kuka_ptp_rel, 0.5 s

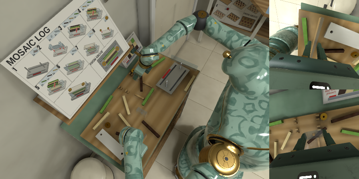R joints 114 14 -101 88 -124 87 -132, 600 -16 106, 34 6 -94, 6 -100 -4, 56. L joints 114 78 -103 131 123 -105 -7, 398 330 69, -1 0 -100, 100 -4 -1, 20. Torso joints 209. Base. Camera 248 451 972, 32 -38 -87, -84 -54 -7

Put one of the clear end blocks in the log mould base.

R: PTP_REL {A1 6.01, A2 6.78, A3 0.40, A4 11.21, A5 0.82, A6 20.86, A7 34.00}
R: GRIP(46.6)
L: PTP_REL {A1 -0.36, A2 0.12, A3 -0.09, A4 -0.03, A5 -0.55, A6 0.41, A7 -0.31}
